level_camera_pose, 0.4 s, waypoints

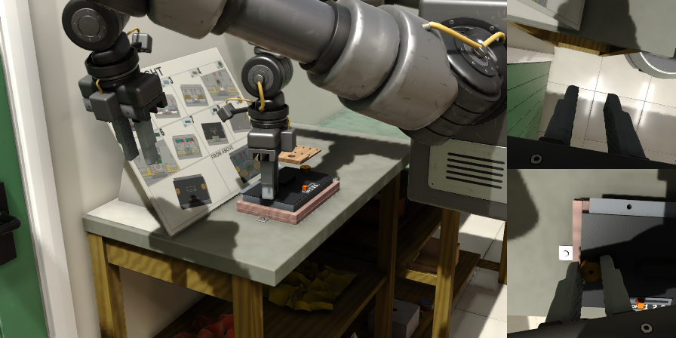R 17 438 1057, 0 100 0, 27 0 96, 19. L -171 300 872, 14 97 22, 85 0 -53, 27. Base. Camera 486, -1 35 94, 100 3 0
R504609514500600500527500596019 L457575468514597522585500447027 B500500500

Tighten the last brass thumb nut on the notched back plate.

R504609514500600500592500538014 L457575468513597522585500447027
